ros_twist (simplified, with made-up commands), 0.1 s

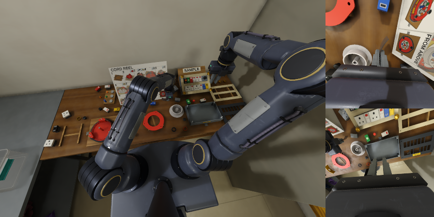R 441 -380 1117, 0 0 -100, -17 -98 0, 16. L 531 -135 861, 0 0 -100, 100 -1 0, 3. Base. Camera 39 -13 1588, 49 -8 -87, -16 -99 0

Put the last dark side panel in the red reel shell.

right_twist: {linear: {x: 0.000, y: 0.000, z: 0.000}, angular: {x: 0.00, y: 0.00, z: 0.00}}
right_gripper: {position: 0.016}
left_twist: {linear: {x: -0.013, y: 0.078, z: 0.123}, angular: {x: 0.00, y: 0.00, z: 0.00}}
left_gripper: {position: 0.000}
cmd_vel: {linear: {x: 0.000, y: 0.000}, angular: {z: 0.00}}
